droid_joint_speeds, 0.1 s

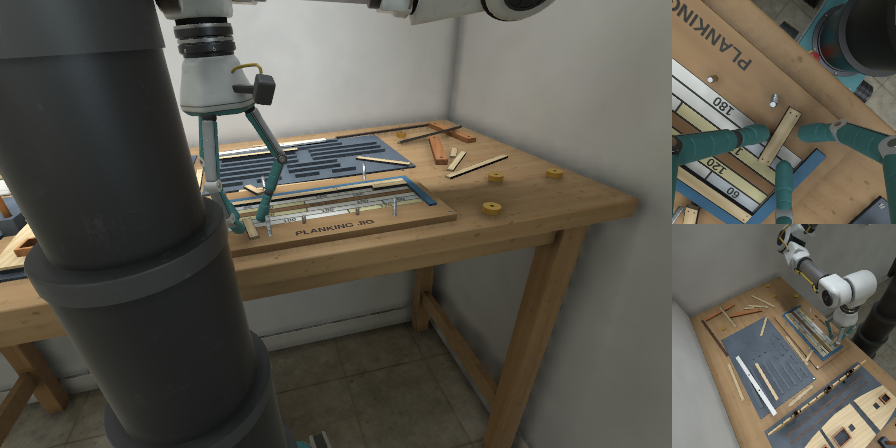R joints 22 40 -68 128 -145 96 159, 201 -79 853, 0 -1 -100, -8 100 -1, 29, tips 0 -21 200, 18 10 200, -18 11 200. Torso joints 529. Base. Camera -240 -78 1070, 84 -25 -49, -32 -95 -6

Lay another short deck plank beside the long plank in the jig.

[-0.01, 0.00, 0.00, -0.05, -0.01, -0.04, -0.03, 0.83, 0.000, 0.000, 0.000, 0.000, 0.000, 0.000, 0.000, 0.000, 0.000, 0.000, 0.000, 0.000, 0.00]
